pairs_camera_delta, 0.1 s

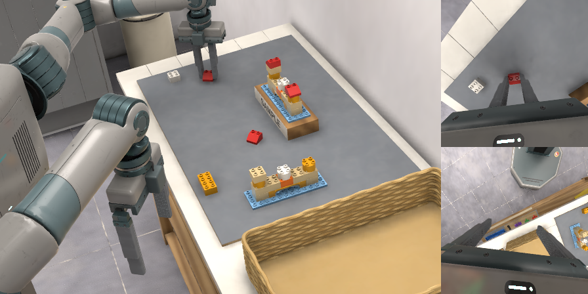R -120 159 1284, 12 78 61, 27 -62 74, 128. L -36 -219 2190, 12 78 61, 96 6 -27, 30. Base. Camera 1931, -13 -78 -61

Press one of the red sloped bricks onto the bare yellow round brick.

R: position x=+0 y=+0 z=+0 rotation rx=+0.0 ry=+0.0 rz=-0.1 | L: position x=+12 y=-1 z=-39 rotation rx=-1.0 ry=-5.8 rz=-4.4 grip=-10 | base forward=+0 left=+0 turn_left=+0.0
